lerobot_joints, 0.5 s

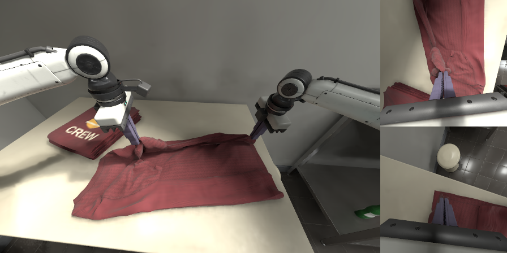R joints 87 52 -84 98 80 -86 -50, 532 -277 67, 20 0 -98, -98 -9 -20, 3. L joints 98 46 -83 111 95 -97 162, 441 186 141, 10 0 -100, -99 -12 -10, 4. Torso joints 306. Base. Head 0 42. Camera 153 0 462, 74 0 -67, 0 -100 0
{"right_j1.pos": 86.7, "right_j2.pos": 52.4, "right_j3.pos": -83.9, "right_j4.pos": 98.0, "right_j5.pos": 80.0, "right_j6.pos": -85.6, "right_j7.pos": -49.7, "right_grip.pos": 2, "left_j1.pos": 98.0, "left_j2.pos": 45.6, "left_j3.pos": -83.3, "left_j4.pos": 110.6, "left_j5.pos": 94.6, "left_j6.pos": -97.1, "left_j7.pos": 162.3, "left_grip.pos": 3, "t1.pos": 305.9, "forward.pos": 0.0, "left.pos": 0.0, "turn_left.pos": 0.0, "pan.pos": 0.0, "tilt.pos": 42.1}

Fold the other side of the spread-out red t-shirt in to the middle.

{"right_j1.pos": 85.4, "right_j2.pos": 56.7, "right_j3.pos": -85.4, "right_j4.pos": 105.9, "right_j5.pos": 75.3, "right_j6.pos": -81.1, "right_j7.pos": -45.2, "right_grip.pos": 0, "left_j1.pos": 81.3, "left_j2.pos": 47.1, "left_j3.pos": -70.2, "left_j4.pos": 122.2, "left_j5.pos": 84.5, "left_j6.pos": -102.4, "left_j7.pos": 172.2, "left_grip.pos": 5, "t1.pos": 305.8, "forward.pos": 0.1, "left.pos": 0.0, "turn_left.pos": 0.0, "pan.pos": 0.0, "tilt.pos": 42.0}
